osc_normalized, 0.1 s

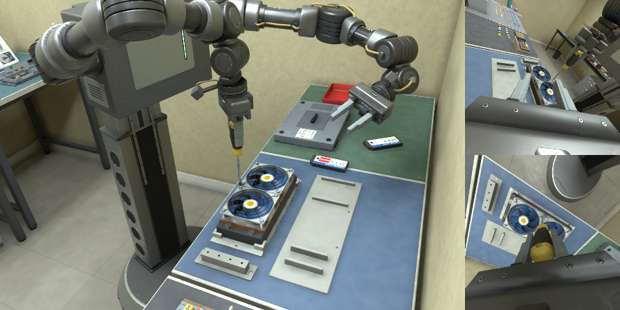R 413 -12 223, 1 -1 -100, -89 46 -1, 33. L 595 191 236, -24 -93 -27, -95 16 28, 46. Base. Camera 1023 -608 717, -61 58 -54, 72 69 -7

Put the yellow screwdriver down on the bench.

[0.001, -0.001, 0.018, 0.000, 0.000, 0.000, 0.99, 0.000, 0.000, 0.000, 0.000, 0.000, 0.000, 0.16, 0.000, 0.000, 0.000]
